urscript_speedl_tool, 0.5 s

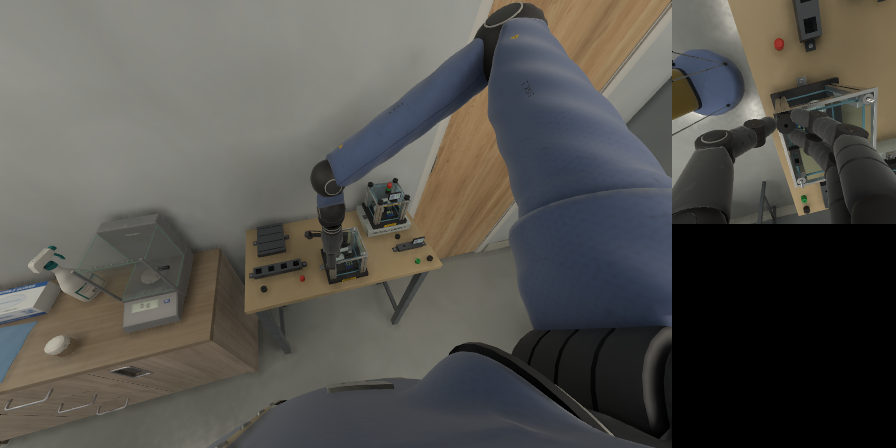R -13 693 455, 0 100 6, 6 -6 100, 17, tips 0 -21 177, 15 18 178, -15 18 179. Base. Head -14 48. Camera 858, 0 75 67, 100 0 0

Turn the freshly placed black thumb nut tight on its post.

speedl(in_tool([0.005, 0.002, 0.001, -0.01, -0.07, 1.19]), a=5)
rq_move(255)
set_thumb([0.000, 0.048, -0.021])
set_index([0.000, -0.040, -0.017])
set_middle([0.000, -0.033, -0.015])
set_base([0.000, 0.000, 0.000])
set_head([0.00, 0.00])
